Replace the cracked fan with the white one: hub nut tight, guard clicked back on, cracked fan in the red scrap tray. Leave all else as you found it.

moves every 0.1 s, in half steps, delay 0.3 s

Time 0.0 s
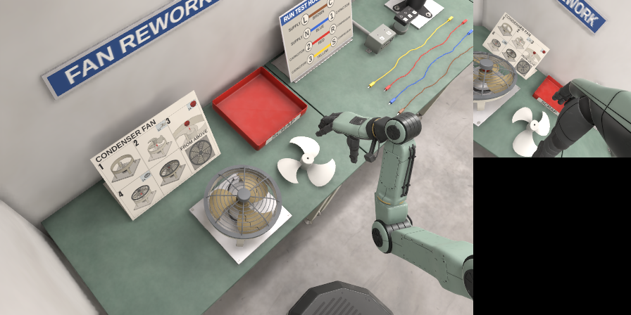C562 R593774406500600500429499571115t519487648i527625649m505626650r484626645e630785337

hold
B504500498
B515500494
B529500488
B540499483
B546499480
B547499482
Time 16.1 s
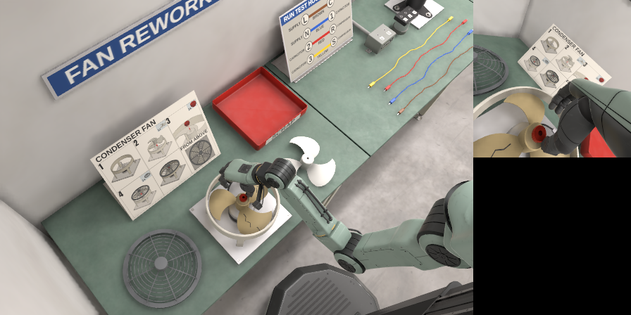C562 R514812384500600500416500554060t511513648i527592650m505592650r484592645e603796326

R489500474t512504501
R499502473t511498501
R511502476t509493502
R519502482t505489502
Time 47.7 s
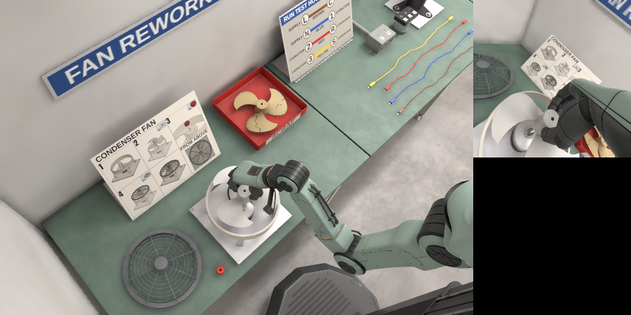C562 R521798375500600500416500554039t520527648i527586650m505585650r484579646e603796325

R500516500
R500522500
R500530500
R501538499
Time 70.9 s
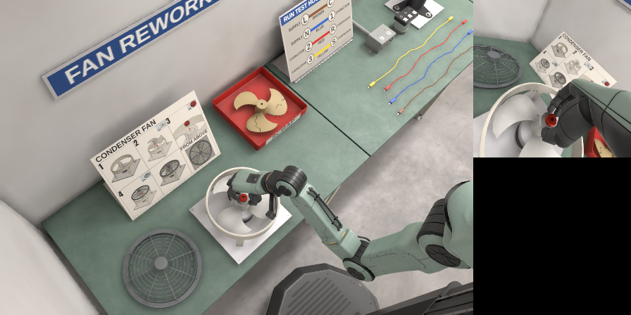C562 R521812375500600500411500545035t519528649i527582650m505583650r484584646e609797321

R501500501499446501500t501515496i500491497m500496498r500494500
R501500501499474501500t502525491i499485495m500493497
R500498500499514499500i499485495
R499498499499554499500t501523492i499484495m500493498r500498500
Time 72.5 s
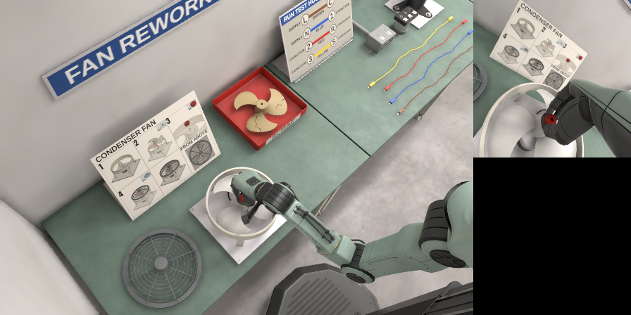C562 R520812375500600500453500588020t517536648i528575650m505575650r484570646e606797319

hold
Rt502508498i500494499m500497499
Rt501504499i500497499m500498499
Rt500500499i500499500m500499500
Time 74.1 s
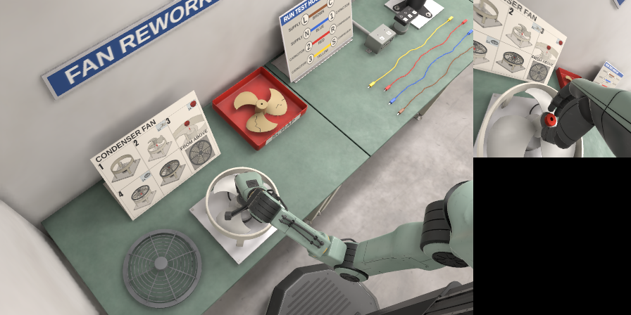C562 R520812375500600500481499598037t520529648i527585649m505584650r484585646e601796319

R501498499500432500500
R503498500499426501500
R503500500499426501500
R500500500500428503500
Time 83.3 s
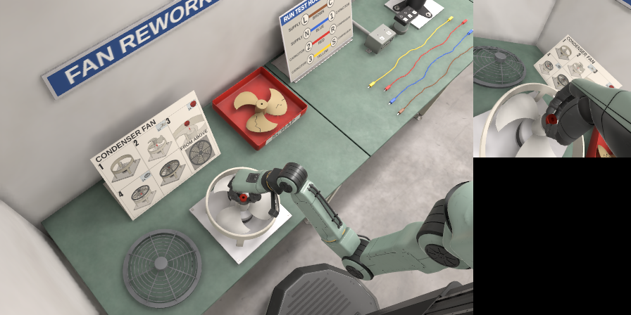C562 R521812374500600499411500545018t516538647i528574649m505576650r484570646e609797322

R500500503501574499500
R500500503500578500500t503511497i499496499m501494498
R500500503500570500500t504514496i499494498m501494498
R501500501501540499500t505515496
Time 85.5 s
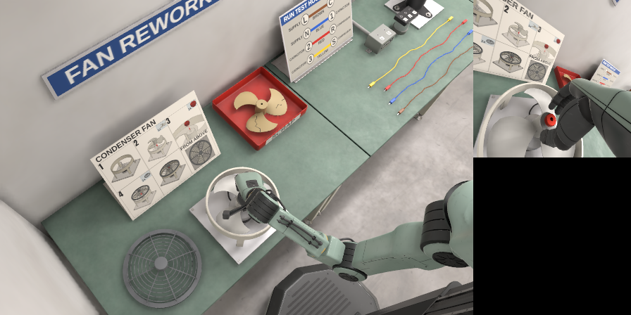C562 R520812375500600500485500599053t519521649i527593650m505592650r484588646e600796319

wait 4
R500498500
R500492500
R499472499500496500500
R488458490500488500500
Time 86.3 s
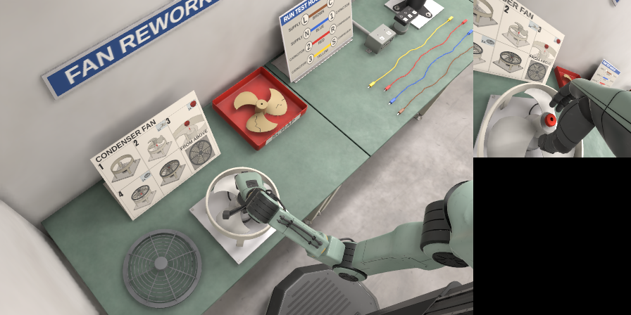C562 R520812375500600500485500599066t519514649i527599650m505599650r484599646e600796319

R461468470499478499500
R438486454499468499500
R427494445500464500500
R427498443500464500500
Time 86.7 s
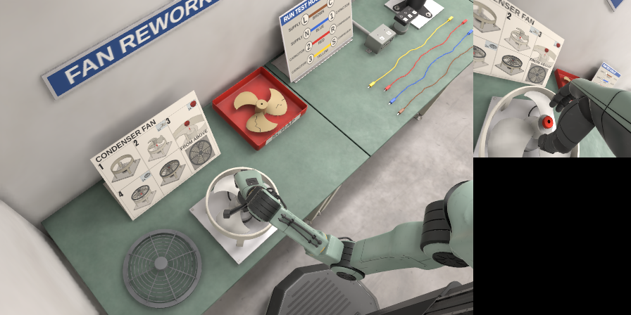C562 R519806374500600501481499598066t519514649i527599650m505599650r484599646e598795320

R428500444499466501500
R428500444499464501500
R427500443499464501500
R427502443499464501500
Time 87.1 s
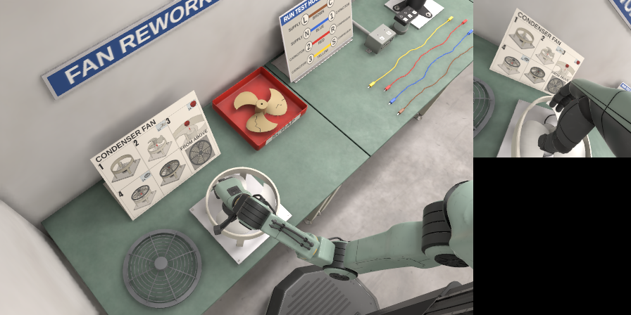C562 R504804363501600501456500590066t519514649i527599650m505599650r484599646e591794319

R425500444500464503500
R427500445500464503500
R428500444499464501500
R428502444499464501500
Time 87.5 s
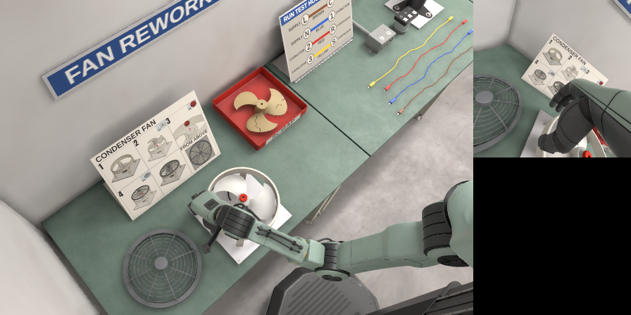C562 R488805351501600500434501575066t519514649i527599650m505599650r484599646e583791318

R428508444497464503500
R430518445497464503500
R435536451499466501500
R446554460500466503500
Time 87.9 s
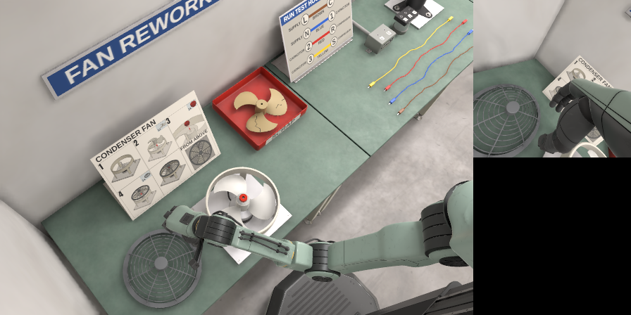C562 R471805339501600501416501554066t519514649i527599650m505599650r484599646e574787317

R466572472500466503500
R481576485498468504500
R493566496497474503500
R500546500499482501500
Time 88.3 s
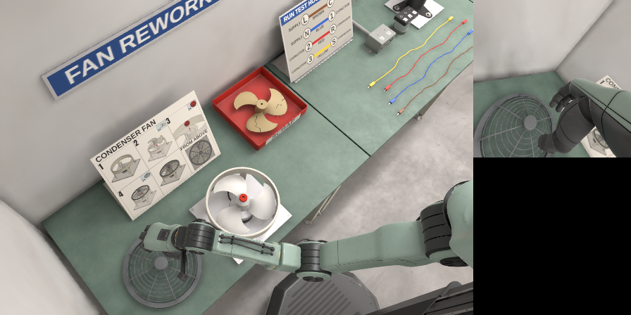C562 R457812328501600501404501529066t519514649i527599650m505599650r484599646e567783316

R501522501
hold
hold
R500516500t500502500i500499500m500499500r500499500
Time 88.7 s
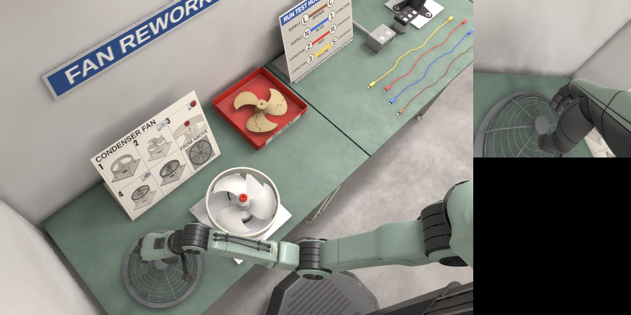C562 R454826326501600500400501509066t519514649i527599650m505599650r484599646e568783318

R499530499t500506500i500496500m500495500r500496500
R499536499t500506500i500495500r500495500
R499536499t500505500i500495500m500495500r500495500
R499530499i500498500m500499500
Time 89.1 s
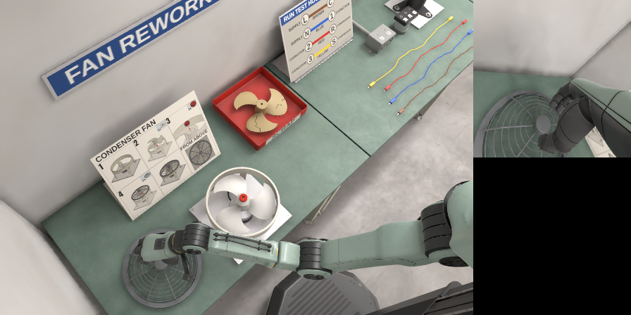C562 R454828326500600500400500509066t519514649i527599650m505599650r484599646e569784318

R500520500t501512499i500494499m500496499
R500510500t500501500i500498500m500499500
Rt500506499i500495499m500497499
Rt499495500i500502500m500501500
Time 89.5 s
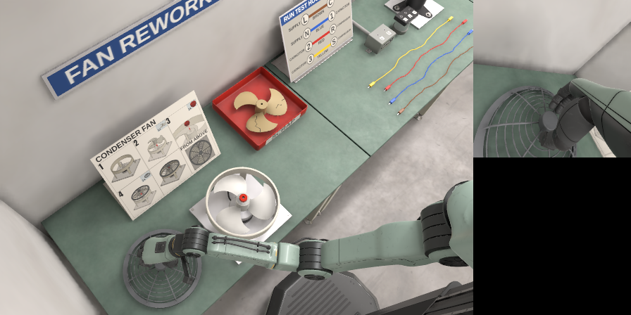C562 R454835325500600500400500509054t519520649i527593650m505593650r484593646e569784317

hold
Rt500499501i500500501m500499501r500498500
Rt500504501i500496501m500496501r500494500
Rm500495500
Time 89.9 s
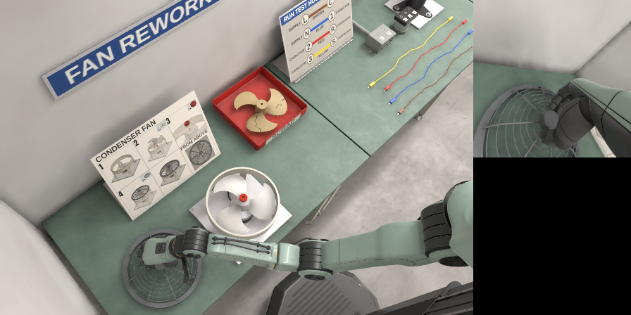C562 R454837325500600500400500509048t519524648i527590649m505591649r484593646e569784317

Rt500505500i500494500m500494500r500494500
Rt500505500i500494500m500494500r500494500
Rt500500499i500494500m500495500r500494500
Ri500499500m500494500r500494500
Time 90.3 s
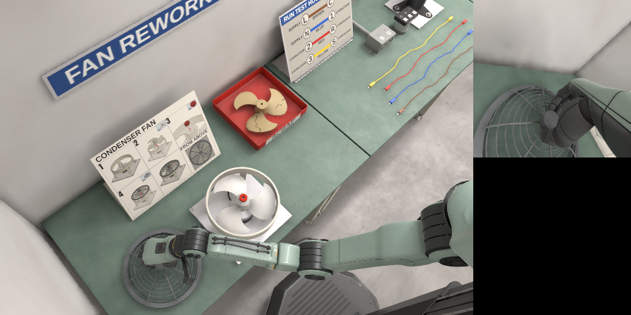C562 R454837325500600500400500509043t519526649i527587650m505588650r484587646e569784317

Rt500502499i500497499m500499499r500495500
Rt501517497i500491498m500498499
Rt502529493i500485496m501495498
R500496500t503533490i499482495m501492497
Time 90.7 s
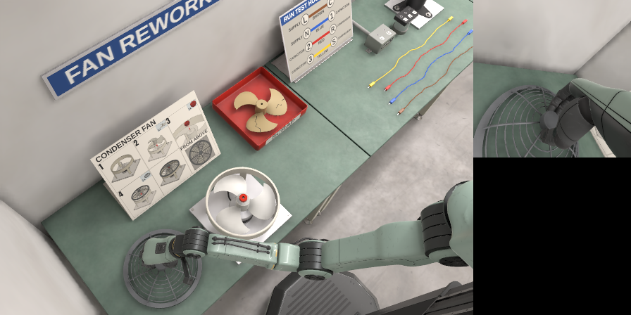C562 R454837325500600500400500509039t519525649i527584650m505582650r484580646e569784317

R500486500t503531491
R500470500500502500500i499480495m500491497r500499500
R500446500500506500500t503531490i499480494m500490497
R500422500500508500500t504533489i499479494
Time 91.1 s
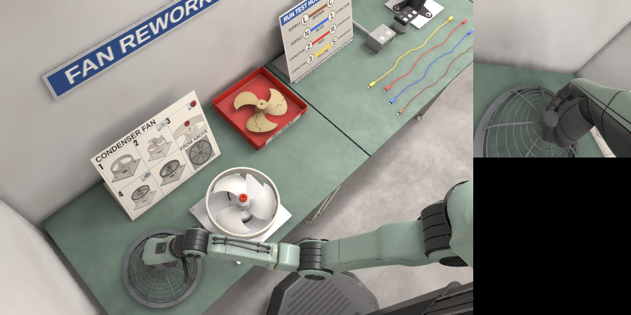C562 R454836325500600500400500509035t519529648i527583650m505583650r484578646e570784317

R500404500500510500500t504534488i499477493m501489496
R503394503500512500500
R511392509500512500500
R524398516499512499500
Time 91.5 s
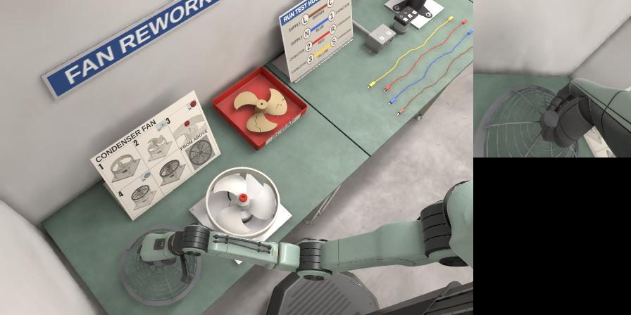C562 R454823325500600500401500514035t519530648i527584650m505583650r484577646e569784317

R541410532499512499500
R561428547501512499500
R576454558500512497500
R581474563500512497500
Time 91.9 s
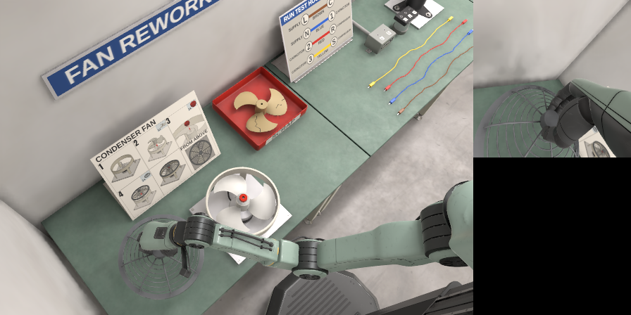C562 R458800328499600500403499523034t519530648i527584650m505583650r484577646e565782317

R586490568500512497500
R587498566500512497500
R587500566500512497500
R587500566500512497500
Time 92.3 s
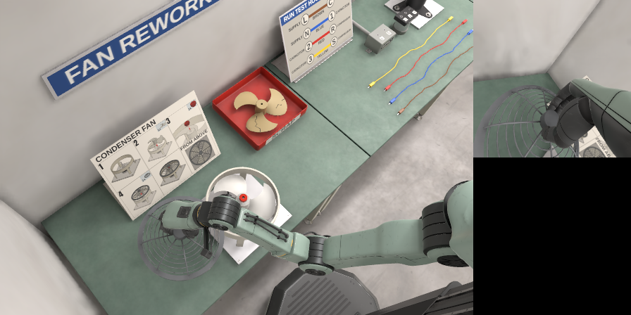C562 R474791341499600500405499532034t519530648i527584650m505583650r484577646e571785321

R588500568500512497500
R588500568501512499500
R587500566501512499500
R586502565500512497500
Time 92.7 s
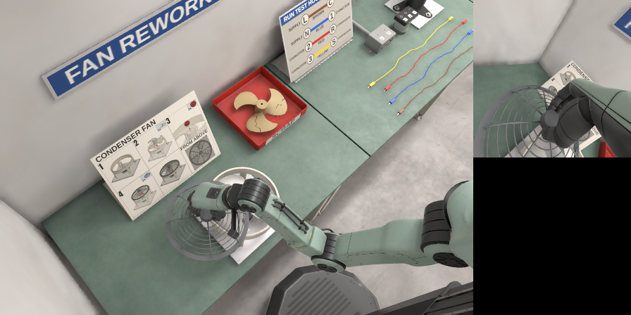C562 R494791355499600500409500541034t519530648i527584650m505583650r484577646e583790325

R580516562500510497500
R569530553499510499500
R541540532500510500500
R517540512501506499500
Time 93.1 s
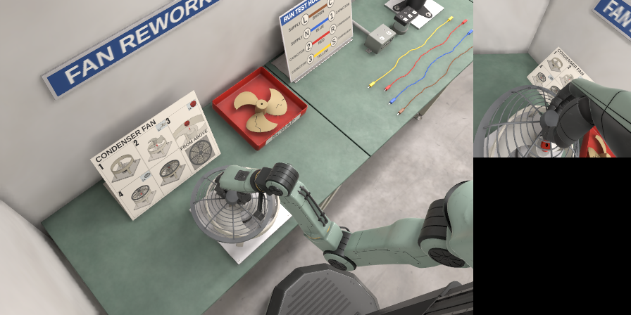C562 R513792369499600500413499548034t519530648i527584650m505583650r484577646e594794327

R504526502
R500508500501502499500
hold
hold
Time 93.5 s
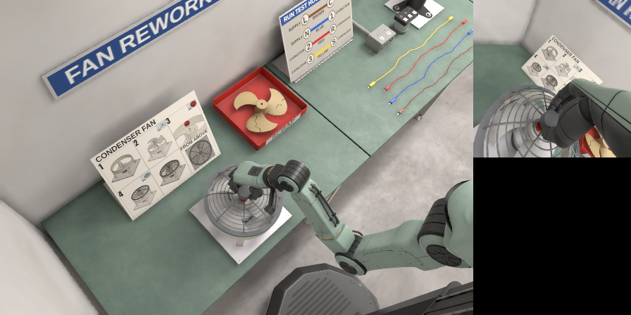C562 R521800375500600500415500553034t519530648i527584650m505583650r484577646e603796324

R500506500
R500514500
R500516500
R500514500
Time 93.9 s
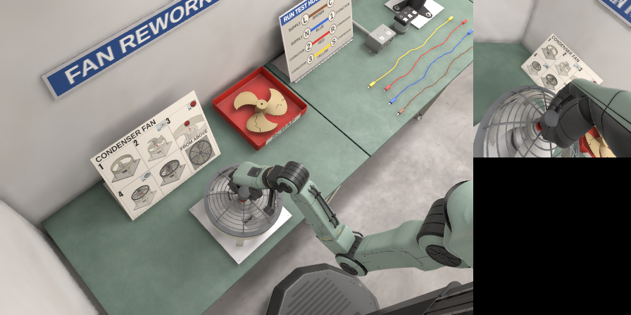C562 R521800375500600500416500554034t519530648i527584650m505583650r484577646e604796324

R500514500
R500514500
R501514499
R501520499
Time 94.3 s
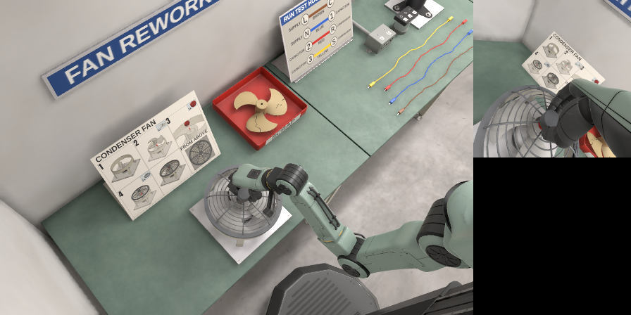C562 R521804375500600500416500554034t519530648i527584650m505583650r484577646e606797323

R501526499
R501530499
R500530500
R500528500
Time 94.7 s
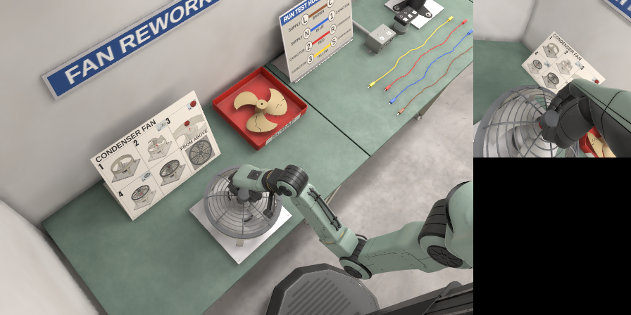C562 R521805375499600501416499554034t519530648i527584650m505583650r484577646e607797322

R500520500
R500510500
R501500499
R501492499
